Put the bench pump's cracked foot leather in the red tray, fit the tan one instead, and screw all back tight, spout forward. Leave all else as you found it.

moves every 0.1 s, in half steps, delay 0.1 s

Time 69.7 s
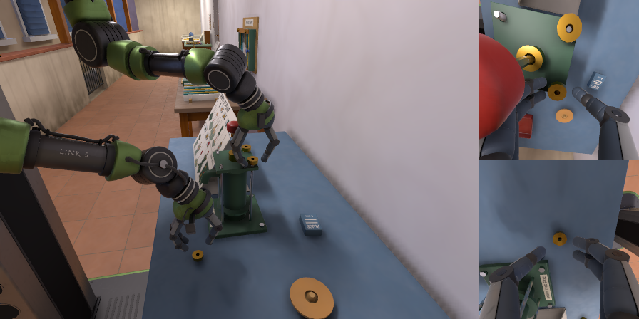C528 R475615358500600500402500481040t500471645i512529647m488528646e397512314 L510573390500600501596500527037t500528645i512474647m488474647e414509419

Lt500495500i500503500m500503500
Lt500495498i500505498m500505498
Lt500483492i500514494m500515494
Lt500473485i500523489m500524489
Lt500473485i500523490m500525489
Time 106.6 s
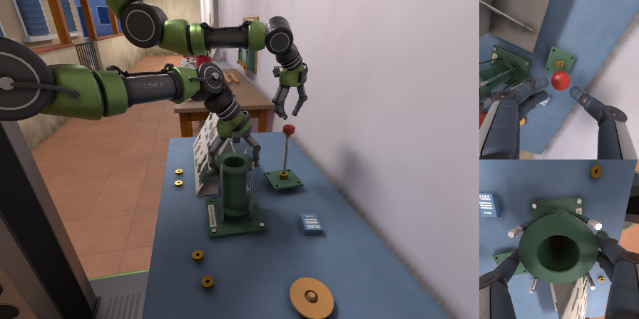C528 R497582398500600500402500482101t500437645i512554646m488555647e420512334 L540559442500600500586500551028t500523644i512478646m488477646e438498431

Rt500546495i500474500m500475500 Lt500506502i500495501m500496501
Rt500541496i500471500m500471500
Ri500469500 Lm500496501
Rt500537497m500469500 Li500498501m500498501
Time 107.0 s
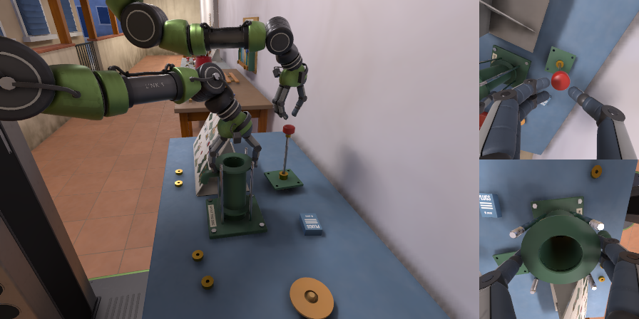C528 R497583398500600500402500482096t500444645i512557647m488557646e420512334 L540559442500600500586500551030t500524645i512477646m488477646e438498431

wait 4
R496496499
R496490499
R496480499
R496468499
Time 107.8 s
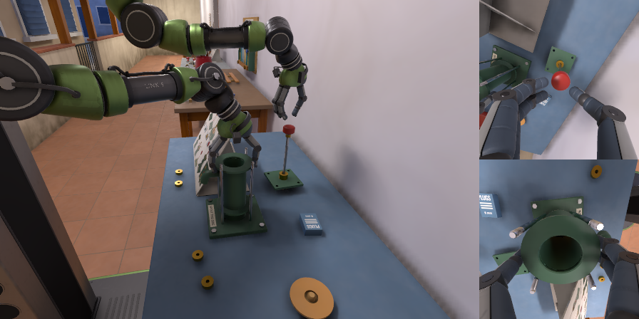C528 R497582398500600500402500482096t500444645i512556647m488557647e420512334 L540559442500600500586500551032t500524645i512476647m488476647e438498431

R496452499
R498420502t500539496i500470499
R498390502
R498356502
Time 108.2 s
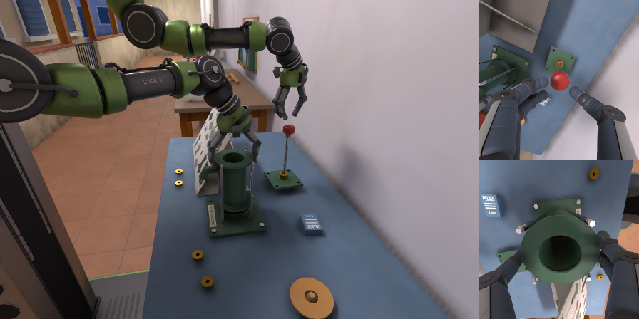C528 R497577398500600500402500482096t500443645i512556647m488556647e419513333 L540559442500600500586500551032t500524645i512476647m488476647e438499431

R498348500
R500352502
R500360500
R500364502
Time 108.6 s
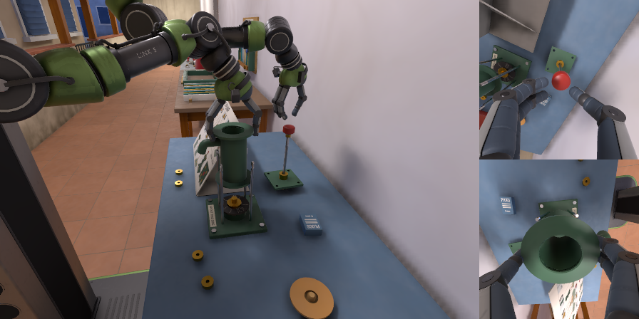C528 R497553398501600500402501482096t500444645i512556647m488557647e419512333 L540559442500600500586500551032t500524645i512476647m488476647e438498431

R499366494
R505378466500506502500
R513396429500512502500 L489496492500502500500
R521434388500518502500 L461496463500510500500
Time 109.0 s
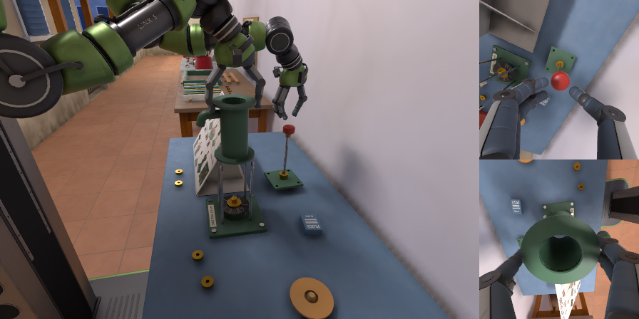C528 R498535394501600500401501484096t500444645i512556647m488557647e422512335 L540559442500600500586500551032t500524645i512476647m488476647e438499431

R528478359500522502500 L427494428500518500500
R527528350500524500500 L395496394500524498500
R526566358500524500500 L377496376500526498500
R519600379498524500500 L368496370500528500500
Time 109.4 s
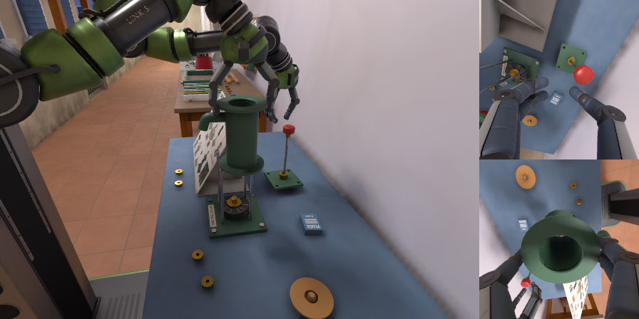C528 R502536375500600501400500495096t500444645i512556647m488557647e419513329 L529559431500600500591500542032t500524645i512476647m488476647e428504429

R515622401498522500500 L366494368500528502500
R510640424498520500500 L366494370500528502500
R506650444500518500500 L370498377498526502500
R502658462500516500500 L398520403498522502500
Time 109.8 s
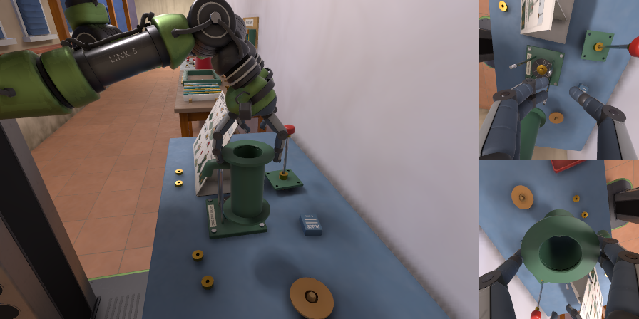C528 R505557358500600500400500507096t500444645i512556647m488557647e411513323 L508558409501600501596499528032t500524645i512476647m488476647e409511425

R499658475500514498500 L430540434498518502500
R497642487500510498500 L462538466
R497620495500508498500
R496586499 L493510496
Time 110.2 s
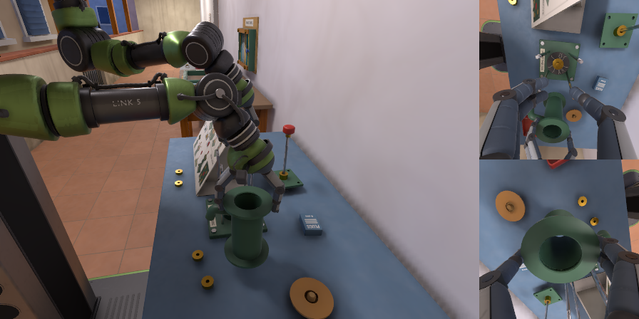C528 R506586354500600500401500515096t500444645i512556647m488557647e410513323 L497564398500600500598500519032t500524645i512476647m488476647e399513426

R495556503
R495526503500500500500
hold
hold
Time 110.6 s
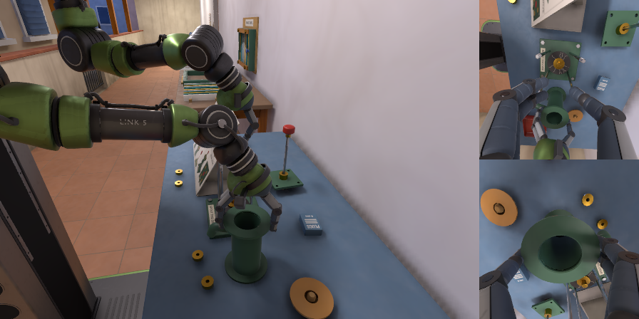C528 R505595354500600500401500516096t500444645i512556647m488557647e411513323 L497564398500600500598500518032t500524645i512476647m488476647e399513426

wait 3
R498490502
hold
L496498501
L495498503
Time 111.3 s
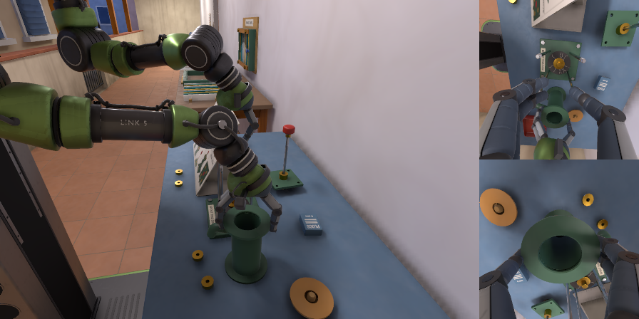C528 R505595354500600500401500516096t500444645i512556647m488557647e412513324 L497564398500600500598500518032t500524645i512476647m488476647e399513426

hold
hold
hold
R498498502t500530499i500477501m500478501 L496536501
Rt500510501i500492501m500492501 L498576500
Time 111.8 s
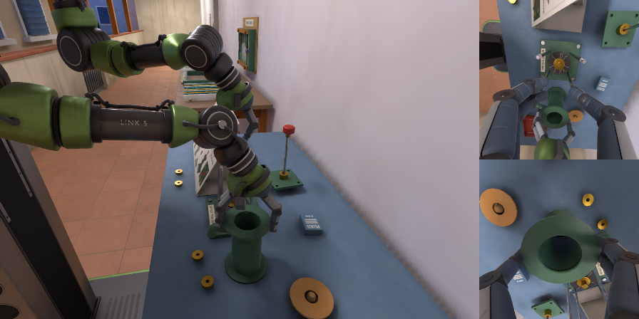C528 R506595354500600500401500516096t500444645i512556647m488557647e412513324 L497564398500600500598500518032t500524645i512476647m488476647e399513426

Rt500499500i500501500m500501500 L498612502
Rt500498500i500502500m500502500 L498628502
Rt500498500i500503500m500503500 L498636502
R496496501t500497500i500503500m500503500 L498638502
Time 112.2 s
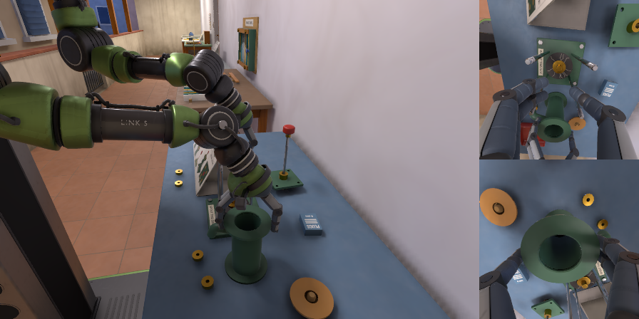C528 R506595354500600500401500516102t500440645i512559647m488560647e412513324 L497582398499600500598501519032t500524645i512476647m488476647e401512425

R496476501t500487500i500512500m500512500 L498632500
R496454499t500484500i500513500m500512500 L496622501
R496434499t500491500i500508500m500507500 L496600499
R496430499t500499500i500501500 L496576499
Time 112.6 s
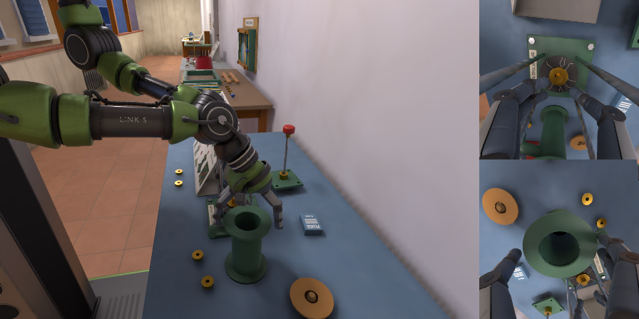C528 R506592354500600500401500516125t500428645i512570647m488570647e411513323 L497601399499600500598501519032t500524645i512476647m488476647e406511423

R496446499 L496546499
hold
hold
hold
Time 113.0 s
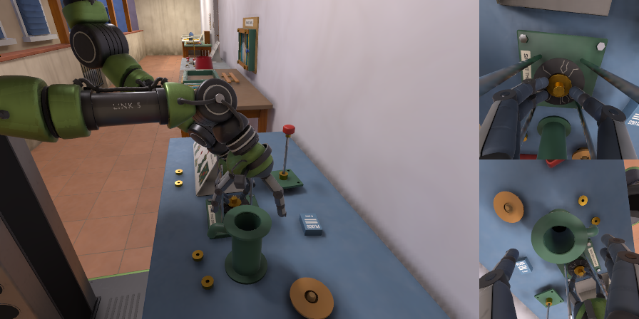C528 R505583354500600500401500516126t500427645i512571647m488572647e409513323 L497611398500600500598500519032t500524645i512476647m488476647e411510421

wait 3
L500500500
hold
hold
L500498500
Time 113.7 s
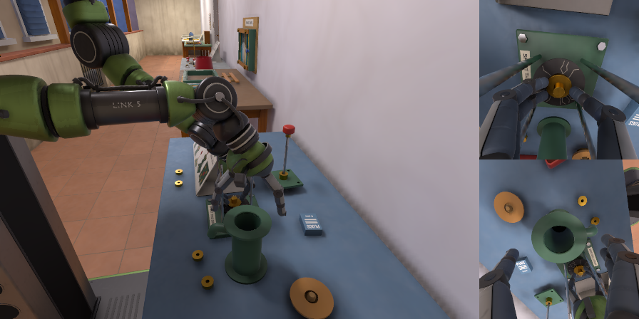C528 R505582354500600500401500516126t500427645i512571647m488572647e409513323 L497612398500600500598500519032t500524645i512476647m488476647e411510421

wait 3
Lt500496500i500506500m500505500
hold
Lt500496500i500506500m500505500
Lt500496500i500506500m500505500
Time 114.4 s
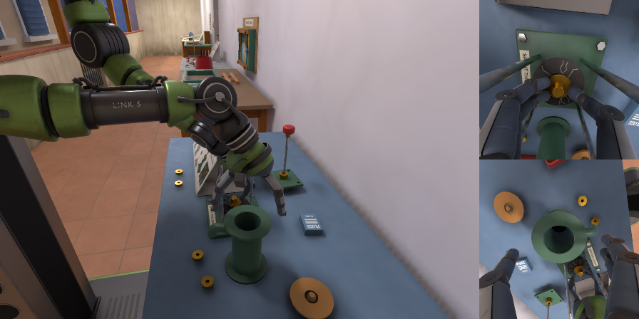C528 R505582354500600500401500516126t500427645i512571647m488572647e409513323 L497611398500600500598500519026t500522645i512479647m488479647e411510421

Lt500496500i500506500m500505500
Lt500496501i500506500m500505500
Lt500496501i500506500m500505500
Lt500495500i500506500m500505500
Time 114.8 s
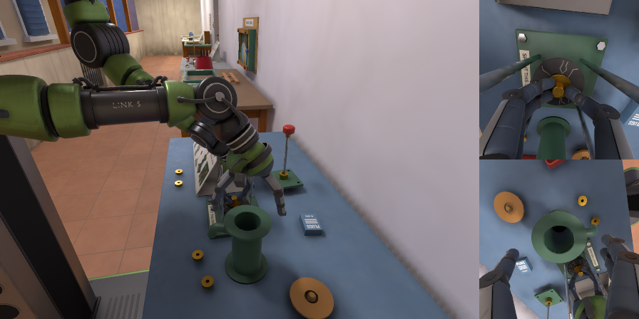C528 R505582354500600500401500516126t500427645i512571647m488572647e409513323 L497611398500600500598500519015t500517645i512486647m488485647e411510421

Lt500494500i500501500m500505500
Lt500499499i500500499m500506500
Lt500495498i500505498m500503499
Lt500491496i500510497m500506497
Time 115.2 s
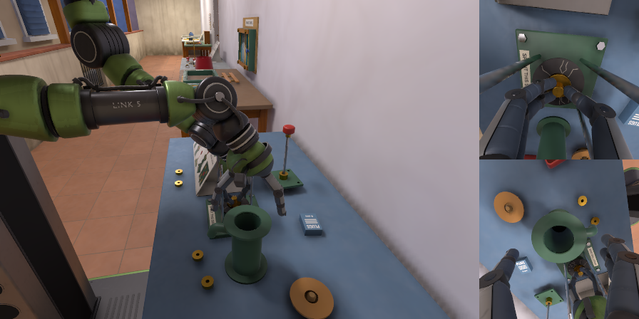C528 R505582354500600500401500516126t500427645i512571647m488572647e409513323 L497611398500600500598500519010t500515646i512487647m488489648e411510421

Lt500488495i500511496m500507496
hold
L498486500
L498466500
L498458500
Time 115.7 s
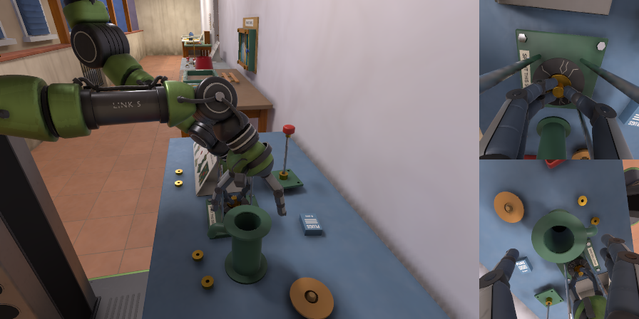C528 R505582354500600500401500516126t500427645i512571647m488572647e409513323 L497611398500600500598500519008t500514645i512489647m488489646e411510421

L496468501
L496482501i500510496m500508497
Lt500487495i500511496
Lt500486494i500512495m500510496
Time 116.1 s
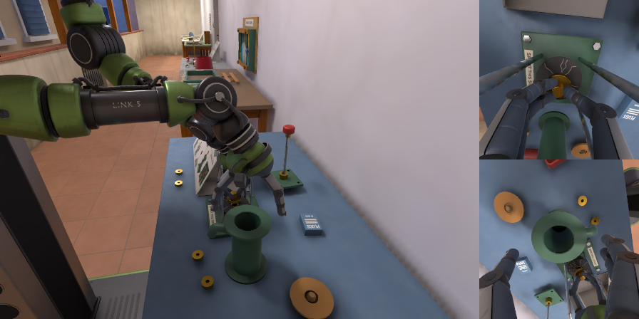C528 R505582354500600500401500516126t500427645i512571647m488572647e409513323 L497606398500600500598500518008t500514645i512489647m488489646e408511423

Li500513495
Lt500486494
Rt500506501i500496500m500496500 L500472500
L500424500
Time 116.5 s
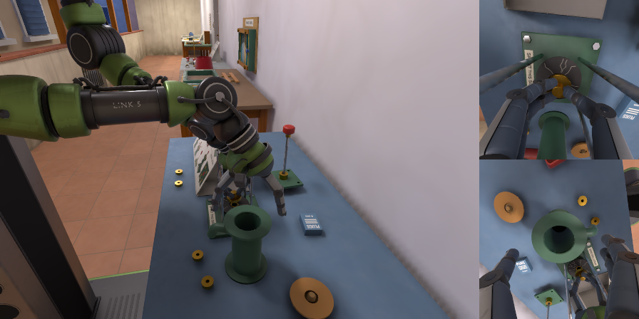C528 R505582354500600500401500516126t500428645i512571647m488572647e409513323 L497606398500600500598500519007t500513645i512489647m488489646e407511423

Rt500505500i500496500m500496500 L498380500
Rt500503500i500496500m500496500 L496356499
Rt500503501i500498501m500498501 L496346499
Rt500514502i500490502m500490502 L496344499
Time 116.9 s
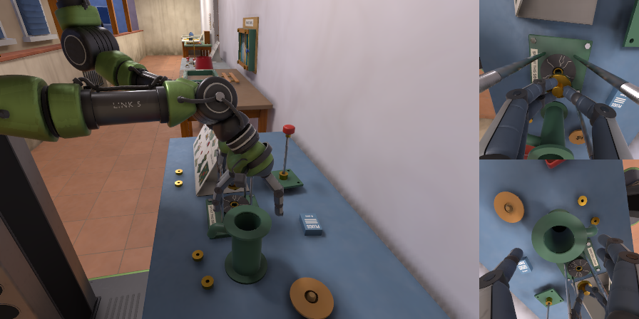C528 R505582354500600500401500516114t500434646i512565647m488565647e409513323 L497588398500600500598500519007t500513645i512489647m488490646e400512425

Rt500503500i500498500m500498500 L480354496
Rt500510501i500492501m500492501 L451376488
R496484518500496500500t500493498i500504498m500504498 L413424486
R490460547500488500500 L380482487
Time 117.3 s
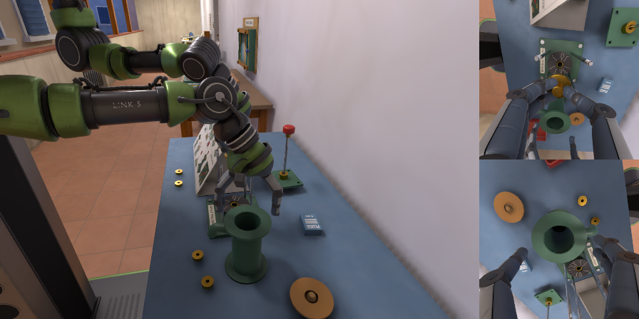C528 R505582354500600500401500516099t500443647i512559648m488559648e410513323 L493566397501600500598500519007t500513645i512489647m488490646e394513428

R483440582500478500500 L361536500
R476434614500474500500 L358574513
R472434633500472500500 L367596531
R472434641500472500500 L378610546
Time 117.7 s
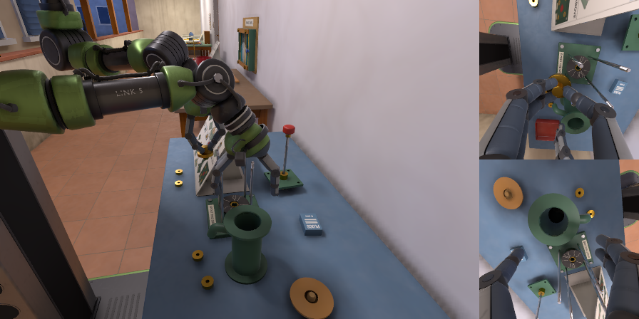C528 R503575364500600500400500507111t500436645i512564647m488564647e411513323 L475569397500600500598500519007t500513645i512489647m488490646e381513434

R472434643500472500500 L394620559
R471436639500472500500 L406626570
R473454617502474500500 L420632577
R478484583502480500500 L434636580
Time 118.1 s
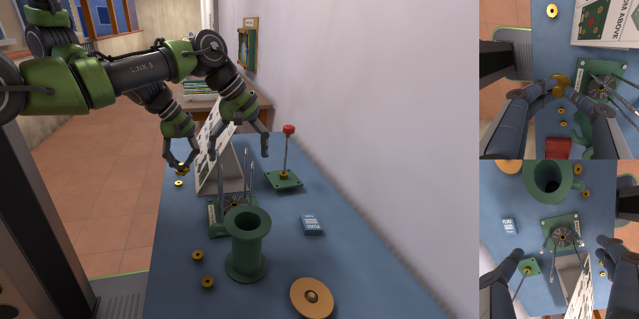C528 R499565387501600499400500491112t500435645i512564646m488564646e417513329 L457588405500600500598500519007t500513645i512489647m488490646e366511442

R486506548502486500500 L448632573
R493512523 L466622556
L480600535
L490574518
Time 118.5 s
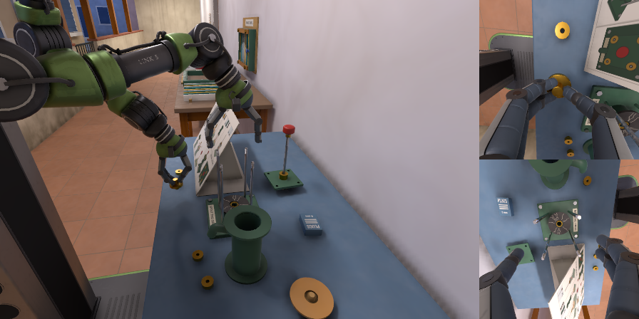C528 R497563398501600500402500482112t500435645i512564646m488564646e419512333 L448610418500600499598500519007t500513645i512489647m488490646e362510440

L494548507
Lt500487495i500514494
L498510500
hold
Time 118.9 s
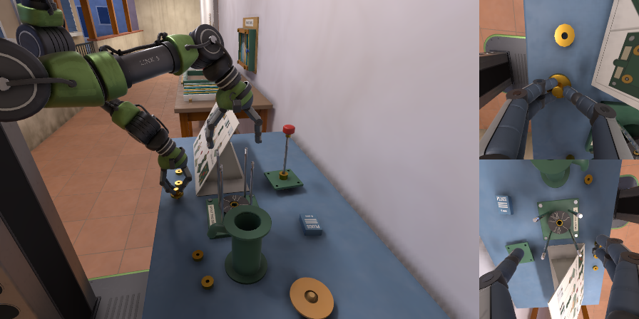C528 R497564399500600500402500481112t500435645i512564646m488564646e419512333 L447620420500600500598500519007t500513645i512489647m488490646e366511437

hold
hold
hold
hold
